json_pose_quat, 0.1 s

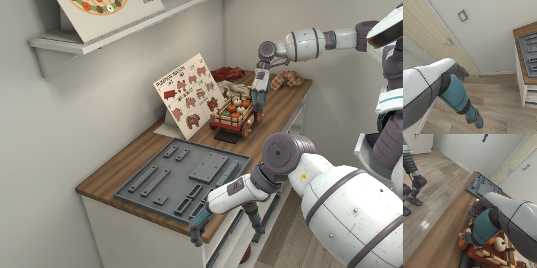R 648 -353 107, 0 0 -100, -2 100 0, 36, tips 21 30 153, 33 86 155, 9 86 155. L 379 538 268, 1 0 -100, -83 -56 -1, 119, tips 21 14 152, 30 -130 154, 6 -130 154. Base. Camera 120 1052 897, 44 -72 -53, -87 -49 -6
{"right": {"position": [0.648, -0.353, 0.107], "rotation": [0.000, 0.008, -1.000, -0.001], "gripper": 0.036, "thumb": [0.021, 0.030, 0.153], "index": [0.033, 0.086, 0.155], "middle": [0.009, 0.086, 0.155]}, "left": {"position": [0.379, 0.538, 0.268], "rotation": [0.002, -0.884, 0.468, -0.003], "gripper": 0.119, "thumb": [0.021, 0.014, 0.152], "index": [0.030, -0.130, 0.154], "middle": [0.006, -0.130, 0.154]}, "base": [0.000, 0.000, 0.000]}

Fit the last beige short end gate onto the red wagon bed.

{"right": {"position": [0.648, -0.357, 0.117]}, "left": {"position": [0.379, 0.538, 0.269]}}
